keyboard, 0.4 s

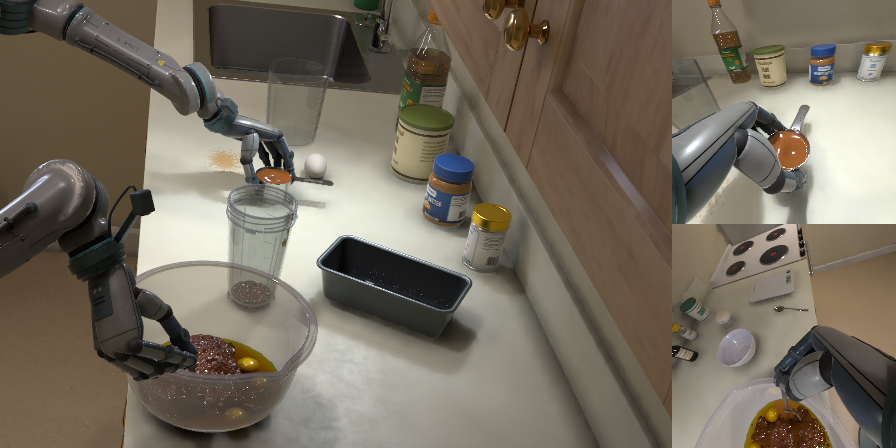R -63 748 974, 77 59 22, -7 42 -90, 0, tips 15 42 121, 21 53 121, 4 50 123, -12 55 117, -27 63 107. L 17 882 1684, 38 85 -35, -75 7 -66, 59, tips 16 -9 123, 22 -84 123, 4 -83 123, -12 -75 120, -28 -75 107. Camera 916, 7 49 87, 99 -14 0

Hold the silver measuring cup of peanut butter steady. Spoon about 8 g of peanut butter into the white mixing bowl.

L> x15
